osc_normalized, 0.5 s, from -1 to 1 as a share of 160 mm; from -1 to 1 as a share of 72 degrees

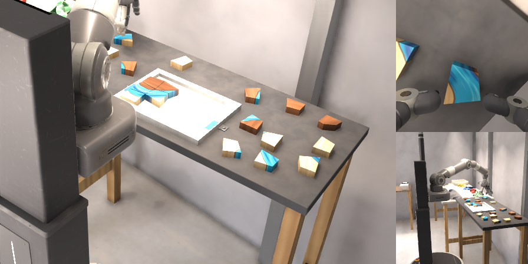R 688 391 54, -1 0 -100, 85 52 -1, 48, tips 0 -37 158, 30 122 159, 0 34 160, -30 123 159. Base. Camera -679 -729 926, 70 40 -59, 55 -83 9

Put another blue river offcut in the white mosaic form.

[0.000, 0.012, -0.021, 0.000, 0.000, 0.000, 0.37, 0.000, 0.000, 0.000, 0.000, 0.000, 0.000, 0.000, 0.000, 0.000, 0.000, 0.000, 0.000, 0.000, 0.000, 0.000]
